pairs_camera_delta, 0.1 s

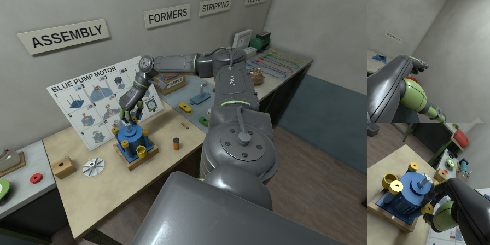R -201 -11 664, -6 74 67, -72 44 -54, 12, tips 9 34 122, 26 59 124, 4 64 125, -10 42 56, -22 42 51. L -516 158 -138, -75 -35 56, 66 -29 70, 96, tips 15 12 123, 21 -106 124, 4 -106 125, -13 -107 122, -28 -104 102. Base. Head -65 45. Camera 1424, 0 -70 -71

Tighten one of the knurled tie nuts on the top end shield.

R: position x=-3 y=-2 z=-1 rotation rx=-0.1 ry=-0.1 rz=+0.2 grip=-12 thumb thumb_x=+14 thumb_y=+38 thumb_z=-20 index index_x=-5 index_y=-15 index_z=-7 middle middle_x=+1 middle_y=-24 middle_z=-13 ring ring_x=+0 ring_y=+0 ring_z=+0 little little_x=+1 little_y=+0 little_z=+0 | L: position x=-1 y=+0 z=+0 rotation rx=+0.1 ry=+0.0 rz=+0.0 | base forward=+0 left=+0 turn_left=+0.0
